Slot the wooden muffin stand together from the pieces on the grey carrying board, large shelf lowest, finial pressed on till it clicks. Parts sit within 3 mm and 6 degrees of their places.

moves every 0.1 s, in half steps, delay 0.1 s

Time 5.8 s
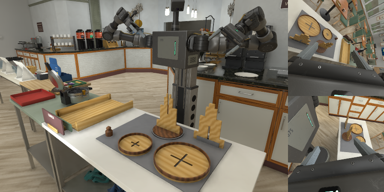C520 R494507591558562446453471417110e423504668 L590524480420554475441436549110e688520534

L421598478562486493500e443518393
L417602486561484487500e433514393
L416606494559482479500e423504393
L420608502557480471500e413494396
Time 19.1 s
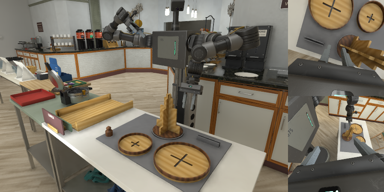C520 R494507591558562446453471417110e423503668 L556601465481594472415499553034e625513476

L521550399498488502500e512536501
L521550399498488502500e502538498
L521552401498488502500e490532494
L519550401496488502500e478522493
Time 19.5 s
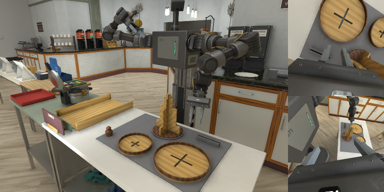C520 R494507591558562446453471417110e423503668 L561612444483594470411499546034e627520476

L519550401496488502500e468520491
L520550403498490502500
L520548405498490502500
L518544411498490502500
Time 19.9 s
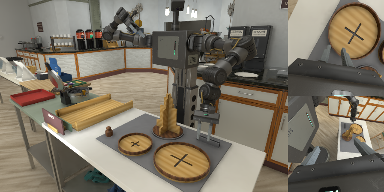C520 R494507591558562446453471417110e423503668 L566622423485593468408498538034e620525474

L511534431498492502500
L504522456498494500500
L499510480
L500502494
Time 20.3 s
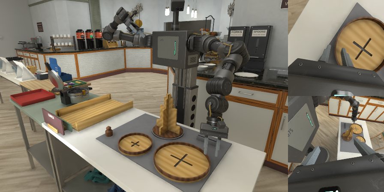C520 R494507591558562446453471417110e423503668 L569630409486593467405498533034e611531473

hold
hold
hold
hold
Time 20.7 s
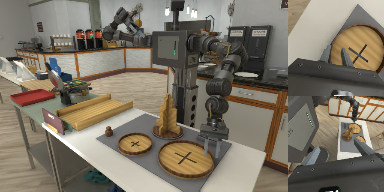C520 R494507591558562446453471417110e423503668 L569630408487593466405498532034e610531473

hold
L504498502500504502500
L512498503498508502500
L524500507496514502500
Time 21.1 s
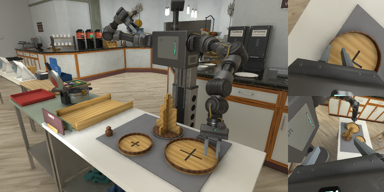C520 R494507591558562446453471417110e423503668 L569630408486593466406498533034e611531473

L532500508496522502500
L539500510494526502500
L537500510494524502500
L529502511496518502500
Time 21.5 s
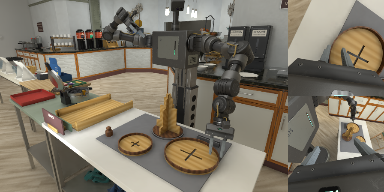C520 R494507591558562446453471417110e423503668 L575630409480592466411498546034e620530474

L518500507498512502500
hold
hold
L500500500
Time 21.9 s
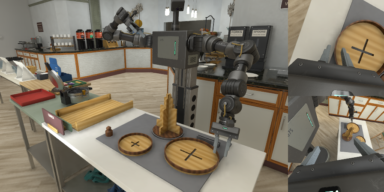C520 R494507591558562446453471417110e423503668 L580630411476591466416498554034e626530476

hold
hold
L498512494
L494526490500500500493
L489536488
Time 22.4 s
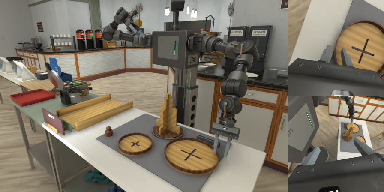C520 R494507591558562446453471417110e423503668 L580631410476591466416498554034e625531476

L489538486500500500491
L491530488
L496518494
hold
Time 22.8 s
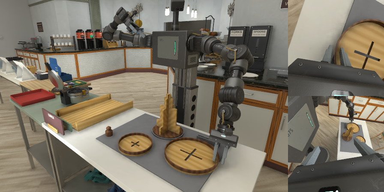C520 R494507591558562446453471417110e423503668 L577639408476591466416498554025e619536475

hold
L500500500500500500475
hold
hold
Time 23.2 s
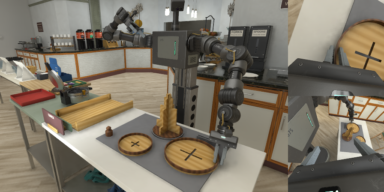C520 R494507591558562446453471417110e423503668 L577639408475591466416498554011e618537475

hold
L500500500
L500494500
L500486500
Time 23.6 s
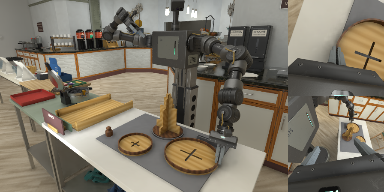C520 R494507591558562446453471417110e423503668 L577639408476591466416498554004e618536474

L500472500
L498464502
L498464502
L498474502
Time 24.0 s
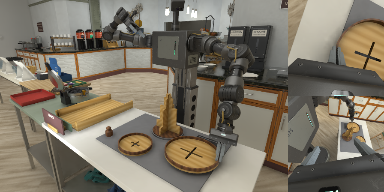C520 R494507591558562446453471417110e423503668 L578635407477591466416499554004e620534475

L498486502
L500494500
hold
L500498500502500504500
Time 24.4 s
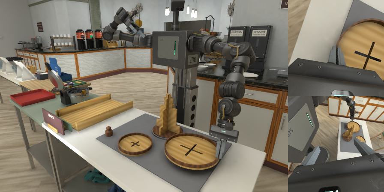C520 R494507591558562446453471417110e423503668 L577632408476591466416499554004e621532475

L500496502
hold
L498488504
L496476508
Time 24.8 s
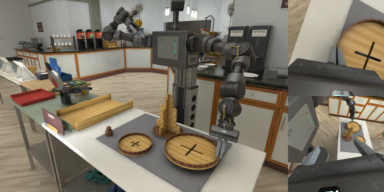C520 R494507591558562446453471417110e423503668 L577632408476591466416498554004e621532475

L495450514
L493422522
L489400531
L488390533
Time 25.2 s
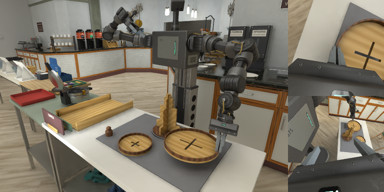C520 R494507591558562446453471417110e423503668 L577623410476591466416498554004e627527476

L488388533
L488388533502502504500
L488388533
L488390533502500502500
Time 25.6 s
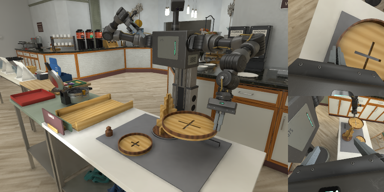C520 R494507591558562446453471417110e423503668 L574600416475591466417498555004e636520479

L486392537
L484398541
L481420555
L473448573
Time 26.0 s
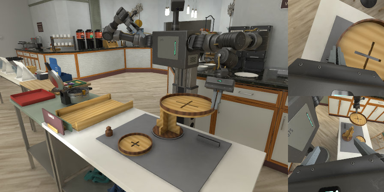C520 R494507591558562446453471417110e423503668 L572579424475591466417497555004e639515481

L468474592e502484504
L463492604
L461504608
L461516610
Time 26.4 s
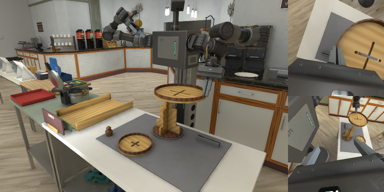C520 R494507591558562446453471417110e423503668 L566572441475590465416498555004e640512482

L465520600e474484491
L472522581504502502500e472478493
L481516555e480486495
L491510530e488500497
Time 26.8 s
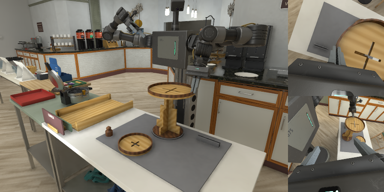C520 R494507591558562446453471417110e423503668 L559576460475591466416498555004e635509480

L497504514e494500500
hold
hold
hold
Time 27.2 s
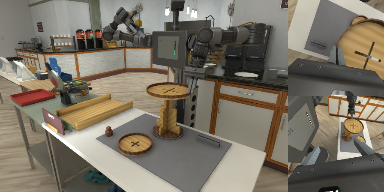C520 R494507591558562446453471417110e423504668 L558578464475591467417497555004e633508479

hold
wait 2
L500502500
L500508502
L500512502
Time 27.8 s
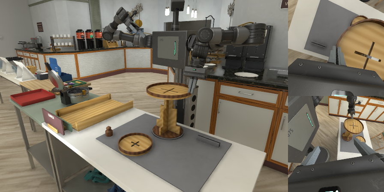C520 R494507591558562446453471417110e423503668 L557578464475591467417497555004e633509479

L500512502
L500512502
L500512502
L500508502
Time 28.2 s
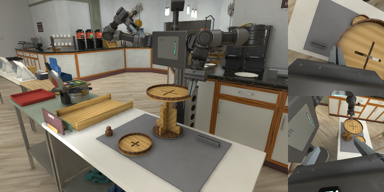C520 R494507591558562446453471417110e423503668 L557581464475591467417497555004e633510479

L500506502
hold
hold
hold
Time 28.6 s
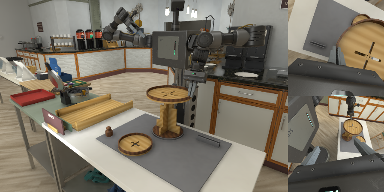C520 R494507591558562446453471417110e423503668 L557583465475591467417497555004e633511479

hold
hold
hold
L500496502
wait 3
L500502502
L500508502
